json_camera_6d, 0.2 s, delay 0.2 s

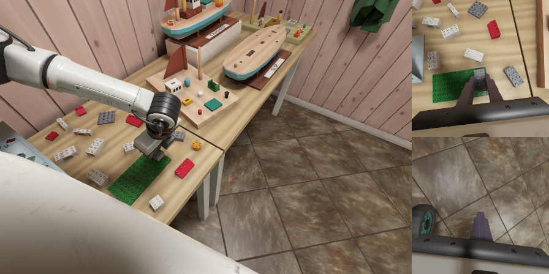R 384 798 610, 32 53 78, 85 20 -49, 0. L -171 43 627, -33 38 86, 56 -66 50, 30. Base. Head 25 52. Camera 1305, 0 -62 -79
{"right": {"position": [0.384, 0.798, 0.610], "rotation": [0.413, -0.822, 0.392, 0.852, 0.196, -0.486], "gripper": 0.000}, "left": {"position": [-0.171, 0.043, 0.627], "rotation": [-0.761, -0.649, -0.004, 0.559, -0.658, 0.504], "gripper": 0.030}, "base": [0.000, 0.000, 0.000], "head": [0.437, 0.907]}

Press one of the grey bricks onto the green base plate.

{"right": {"position": [0.384, 0.798, 0.610], "rotation": [0.413, -0.822, 0.392, 0.852, 0.196, -0.486], "gripper": 0.000}, "left": {"position": [-0.173, 0.054, 0.624], "rotation": [-0.763, -0.646, -0.009, 0.550, -0.656, 0.517], "gripper": 0.021}, "base": [0.000, 0.000, 0.000], "head": [0.437, 0.907]}
